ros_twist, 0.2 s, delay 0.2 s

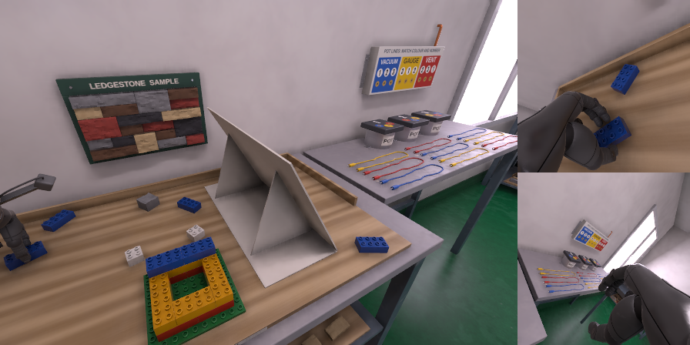R 447 -368 360, 49 -18 -85, 80 -30 52, 50, tips 15 14 124, 24 79 125, 7 79 125, -10 40 66, -22 39 59. L 509 544 38, 0 0 -100, -61 -79 0, 38, tips 15 -21 125, 24 -73 125, 6 -73 125, -10 -40 66, -21 -39 60. Base. Camera 175 5 426, 88 4 -48, 4 -100 -1

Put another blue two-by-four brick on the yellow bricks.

right_twist: {linear: {x: 0.000, y: 0.000, z: 0.000}, angular: {x: 0.00, y: 0.00, z: 0.00}}
right_gripper: {position: 0.050}
right_thumb: {thumb_x: 0.000, thumb_y: 0.000, thumb_z: 0.000}
right_index: {index_x: 0.000, index_y: 0.000, index_z: 0.000}
right_middle: {middle_x: 0.000, middle_y: 0.000, middle_z: 0.000}
right_ring: {ring_x: 0.000, ring_y: 0.000, ring_z: 0.000}
right_little: {little_x: 0.000, little_y: 0.000, little_z: 0.000}
left_twist: {linear: {x: 0.000, y: 0.000, z: 0.000}, angular: {x: 0.00, y: 0.00, z: 0.00}}
left_gripper: {position: 0.014}
left_thumb: {thumb_x: 0.000, thumb_y: -0.016, thumb_z: 0.000}
left_index: {index_x: 0.000, index_y: 0.016, index_z: 0.000}
left_middle: {middle_x: 0.000, middle_y: 0.016, middle_z: 0.000}
left_ring: {ring_x: 0.000, ring_y: 0.000, ring_z: 0.000}
left_little: {little_x: 0.000, little_y: 0.000, little_z: 0.000}
cmd_vel: {linear: {x: 0.000, y: 0.000}, angular: {z: 0.00}}
